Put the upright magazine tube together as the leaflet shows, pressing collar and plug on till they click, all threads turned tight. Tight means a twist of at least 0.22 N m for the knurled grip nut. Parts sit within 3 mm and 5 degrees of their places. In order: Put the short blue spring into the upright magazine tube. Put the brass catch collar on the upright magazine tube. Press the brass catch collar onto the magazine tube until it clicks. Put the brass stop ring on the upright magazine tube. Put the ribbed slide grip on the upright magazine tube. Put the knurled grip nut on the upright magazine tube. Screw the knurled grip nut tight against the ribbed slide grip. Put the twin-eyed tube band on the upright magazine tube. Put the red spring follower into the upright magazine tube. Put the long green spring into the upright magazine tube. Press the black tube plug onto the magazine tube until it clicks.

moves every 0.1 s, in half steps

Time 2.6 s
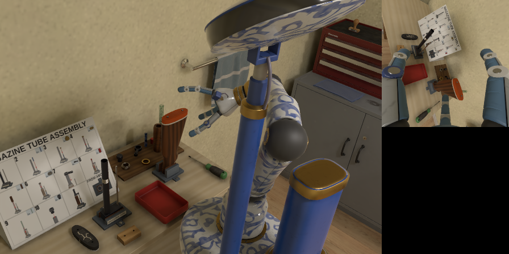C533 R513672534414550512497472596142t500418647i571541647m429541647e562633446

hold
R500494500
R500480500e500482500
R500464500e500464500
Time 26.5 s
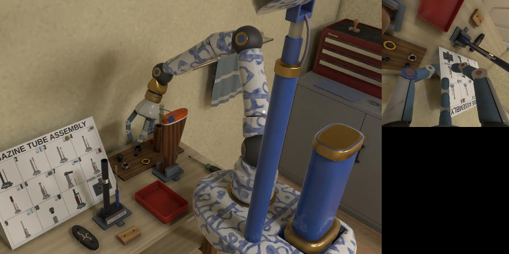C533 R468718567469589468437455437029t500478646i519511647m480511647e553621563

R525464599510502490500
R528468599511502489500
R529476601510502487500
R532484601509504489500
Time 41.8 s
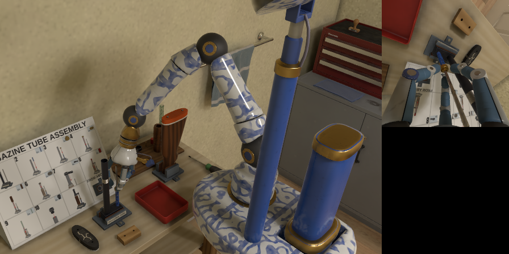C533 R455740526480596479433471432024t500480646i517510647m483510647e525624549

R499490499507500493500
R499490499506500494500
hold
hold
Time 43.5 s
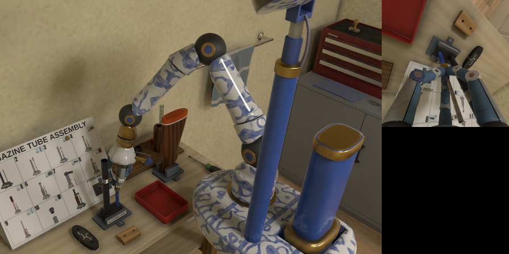C533 R455739525483597483432476431002t500491645i508505645m492504645e523623546

R501508501t500505497m508496495
R501510501t500506497i491494495m508495495
R500512500t500505498
R500514500
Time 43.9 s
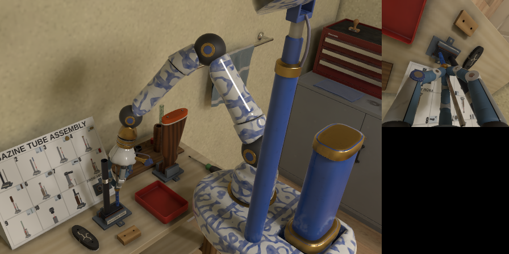C533 R455740526483597483432476431001t500493644i508505645m493505645e523623546

R500514500m508495496
R500516500
R500518500
R499520499
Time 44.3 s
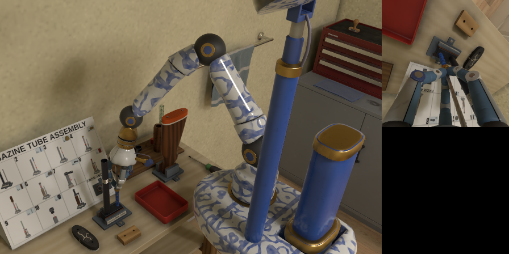C533 R455741526483597483432476431000t500495643i508507646m492505645e523623546

R499522499
R499524499
R499528499
R497528497
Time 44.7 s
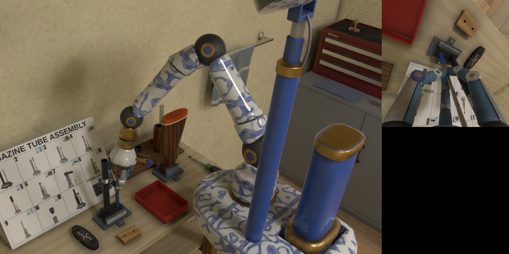C533 R455741526483597483432476431000t500495642i508507646m492505645e522624546

R497502500
hold
R499504499
hold
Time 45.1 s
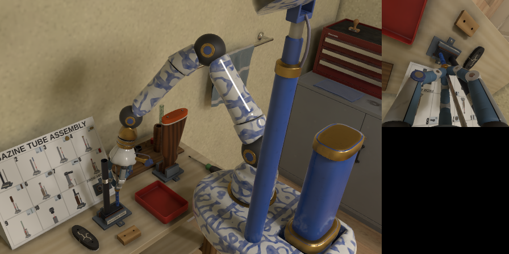C533 R455741526483597483432476431001t500494644i509506646m492504645e523623546

hold
hold
R500500497
R500494497
Rt500504498i490495494m509497495
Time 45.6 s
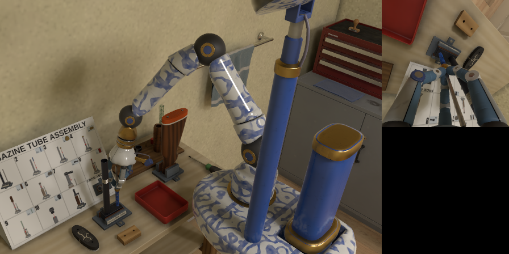C533 R455740526484597483432476431001t500493645i509505646m492503645e523623546

hold
Rt500506497i491496495
hold
Rm508498496
Rt500495502i501501500m499503501
Rt500474508i523513507m476516508
Rt500443507i549528505m456527507
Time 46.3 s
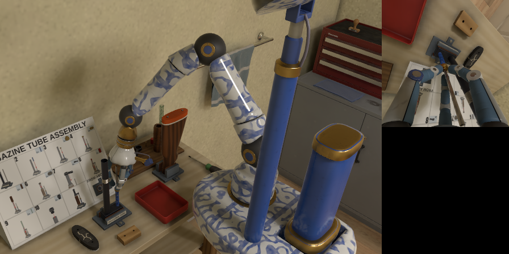C533 R455740525483597483432476431013t500486648i512508648m487507648e523623546

Rt500437500i552529501m443533499
Rt500453494
Rt500476494i524513494m475514493
Ri513507496
